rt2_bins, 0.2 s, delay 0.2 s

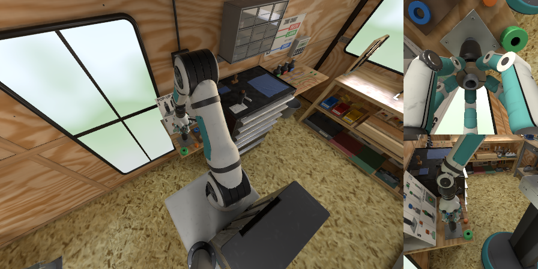R 556 -69 147, 0 0 -100, 11 99 0, 35, tips 0 -25 146, 24 -8 147, 16 21 147, -15 20 146, -23 -7 147. Camera 3 146 912, 48 -32 -82, -55 -83 0

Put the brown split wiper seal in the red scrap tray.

0 127 127 142 128 128 124 223 128 128 128 128 128 128 128 128 128 128 128 128 128 128 128
